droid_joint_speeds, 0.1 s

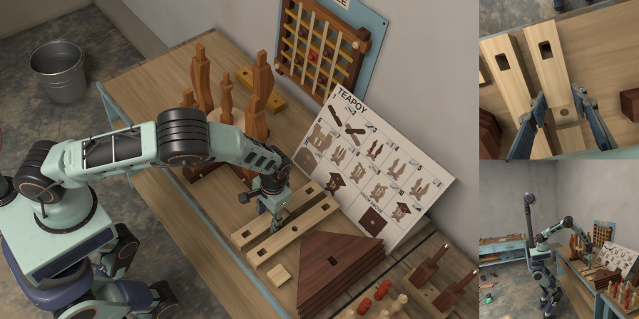R joints 48 56 28 97 -40 37 2, 485 -238 38, 0 0 -100, 0 100 0, 47. Torso joints 349. Base. Camera -1 -705 1247, 37 46 -81, 79 -61 1

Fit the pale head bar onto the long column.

[0.04, -0.10, 0.05, 0.03, 0.06, 0.07, -0.04, 0.73, 0.000, 0.000, 0.000, 0.00]
